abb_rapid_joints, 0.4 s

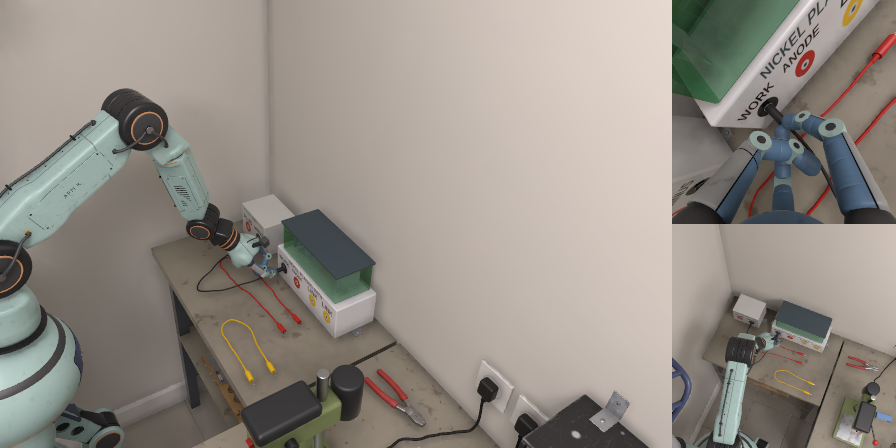R joints -12 47 109 -130 32 -50, 587 33 51, 64 -26 -73, -77 -22 -60, 13, tips 0 29 102, 7 2 142, -8 2 143. Torso joints 280. Camera 50 -990 1047, 48 66 -58, 83 -55 6
MoveAbsJ [-11.9,46.9,108.9,-130.2,31.7,-49.8], vmax, fine, tool0;
g_MoveTo 13.2;
Set_thumb [0.0,28.6,102.0];
Set_index [7.2,1.6,142.4];
Set_middle [-7.7,1.7,143.2];
Set_torso [280.4];

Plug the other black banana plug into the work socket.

MoveAbsJ [-11.9,46.9,109.2,-130.4,31.8,-49.5], vmax, fine, tool0;
g_MoveTo 27.1;
Set_thumb [0.0,28.2,102.5];
Set_index [18.1,7.6,141.5];
Set_middle [-18.6,7.8,142.4];
